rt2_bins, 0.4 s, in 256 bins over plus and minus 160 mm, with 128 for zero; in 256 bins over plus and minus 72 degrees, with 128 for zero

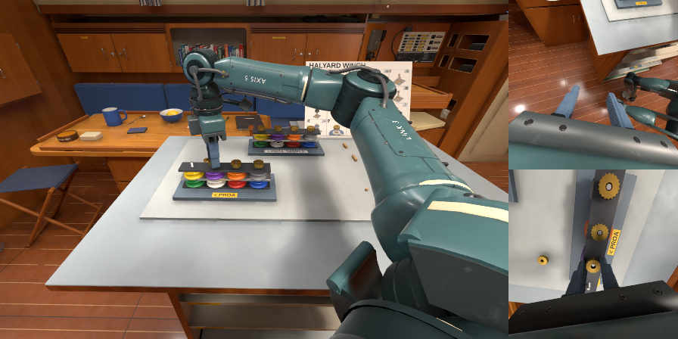R 508 -270 100, 0 0 -100, -95 31 0, 24. L 419 279 172, 22 -54 -81, -93 -37 0, 50. Base. Head -40 33. Camera 98 -57 368, 64 -54 -55, -64 -77 0

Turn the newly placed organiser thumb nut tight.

0 128 128 128 128 128 128 166 128 128 128 128 128 128 139 128 128 128 128 128
